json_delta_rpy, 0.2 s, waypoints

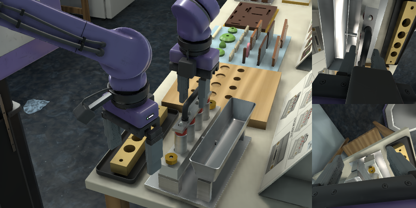R 517 -75 195, 0 0 -100, -99 16 0, 94. L 516 153 186, 0 0 -100, -99 -10 0, 36. Base. Camera 901 -550 724, -47 68 -57, 83 55 -3

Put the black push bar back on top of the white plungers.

{"right": {"position": {"x": 0.0, "y": 0.1, "z": 0.1}}, "left": {"position": {"x": -1.1, "y": -0.6, "z": 5.8}, "grip": 0.81}}
